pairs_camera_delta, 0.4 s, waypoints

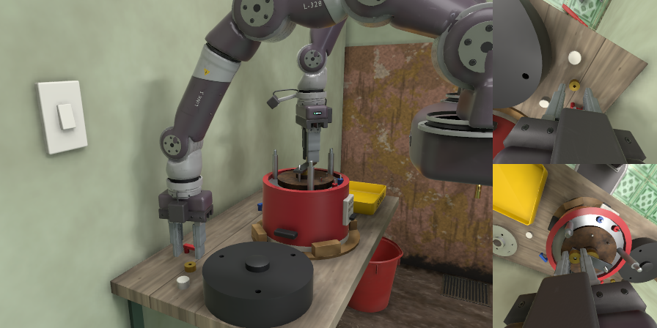R 154 -20 904, 4 97 25, 14 25 -96, 21. L -116 173 762, 2 97 26, -97 -5 25, 36. Base. Camera 402, -3 -97 -25

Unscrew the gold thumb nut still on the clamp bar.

R: position x=+0 y=+0 z=+0 rotation rx=-1.7 ry=-39.8 rz=-10.3 grip=-21 | L: position x=+0 y=+0 z=+0 | base forward=+0 left=+0 turn_left=+0.0
